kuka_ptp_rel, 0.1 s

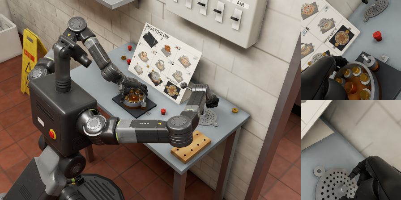R joints 118 55 -115 87 85 -47 27, 624 -324 54, 0 0 -100, 99 16 0, 27, tips 15 18 124, 15 76 126, 6 44 74, -10 40 66, -21 39 60. L joints 121 22 -111 126 57 -67 95, 427 -8 46, 4 0 -100, -94 35 -4, 96, tips 15 21 119, 21 -114 119, 4 -115 121, -13 -112 120, -27 -104 102. Torso joints 185. Base. Camera -430 -1054 1245, 51 54 -67, 73 -68 0

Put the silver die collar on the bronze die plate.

R: PTP_REL {A1 -0.75, A2 -0.16, A3 -0.08, A4 -0.21, A5 -0.61, A6 0.63, A7 0.58}
R: GRIP(20.6)
R: SET_thumb({thumb_x 0.0, thumb_y 2.4, thumb_z 0.5})
R: SET_index({index_x 0.0, index_y -2.5, index_z 0.0})
L: SET_thumb({thumb_x 1.9, thumb_y 16.8, thumb_z -3.2})
L: SET_index({index_x 1.1, index_y -11.9, index_z -2.5})
L: SET_middle({middle_x -0.8, middle_y -7.7, middle_z -0.8})
L: SET_ring({ring_x -1.0, ring_y -7.0, ring_z -1.4})
L: SET_little({little_x 0.1, little_y 0.6, little_z 1.1})
